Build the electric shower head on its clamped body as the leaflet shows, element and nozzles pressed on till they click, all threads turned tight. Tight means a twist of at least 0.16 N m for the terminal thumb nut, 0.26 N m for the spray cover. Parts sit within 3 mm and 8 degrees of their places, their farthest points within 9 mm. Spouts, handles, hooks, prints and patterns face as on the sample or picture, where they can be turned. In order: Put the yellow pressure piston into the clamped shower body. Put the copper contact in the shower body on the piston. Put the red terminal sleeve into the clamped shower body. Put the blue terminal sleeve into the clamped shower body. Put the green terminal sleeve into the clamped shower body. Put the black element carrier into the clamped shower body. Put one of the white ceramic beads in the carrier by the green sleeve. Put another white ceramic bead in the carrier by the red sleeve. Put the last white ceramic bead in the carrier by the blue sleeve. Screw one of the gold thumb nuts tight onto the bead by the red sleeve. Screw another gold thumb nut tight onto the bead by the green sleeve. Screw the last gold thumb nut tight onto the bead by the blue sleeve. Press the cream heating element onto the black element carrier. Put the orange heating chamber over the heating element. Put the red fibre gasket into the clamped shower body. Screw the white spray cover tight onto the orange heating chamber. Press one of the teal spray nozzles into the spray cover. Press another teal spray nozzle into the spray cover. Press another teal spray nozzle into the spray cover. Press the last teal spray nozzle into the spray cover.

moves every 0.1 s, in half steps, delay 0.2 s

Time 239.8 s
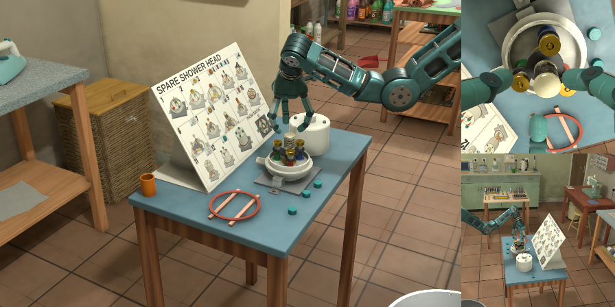C529 R534650568500600500510500401052t500466653i529517652m470517653e596616541

R496494516500496500500
hold
R501500498
hold
B500500501
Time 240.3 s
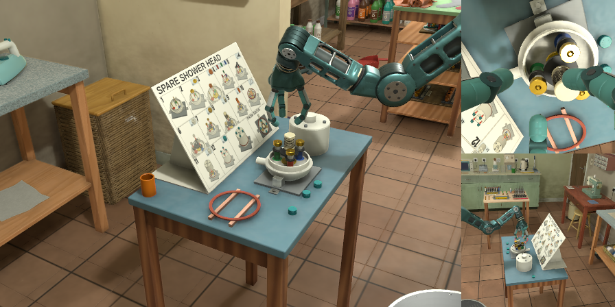C529 R533648572500600499513499401052t500466653i529517652m470517653e596615544

B500500509
B500500525
R499500497 B500500543
B500500556
R499500494 B500500564
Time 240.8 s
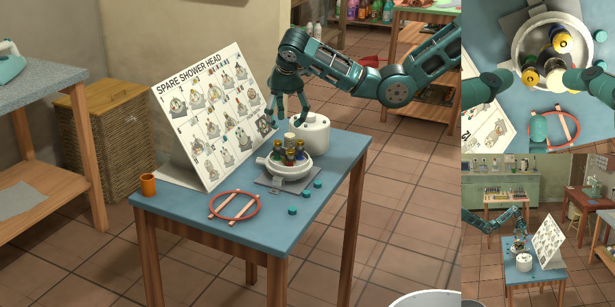C529 R531648563500600499520499402052t500466653i529517652m470517653e595615538

B500500567
B500500565
B500500557
B500500544
B500500528
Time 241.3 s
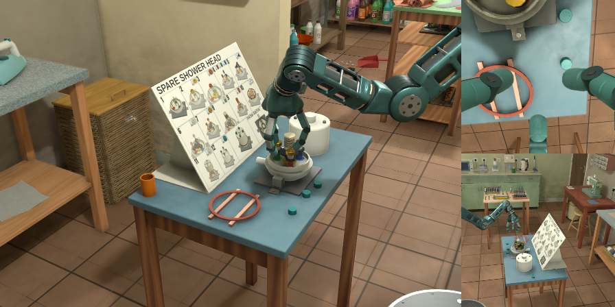C529 R527648527500600500542500409052t500466653i529517652m470517653e595615519

R500500503
R500500506 B507500501
B518500498
B530500499
B541500500
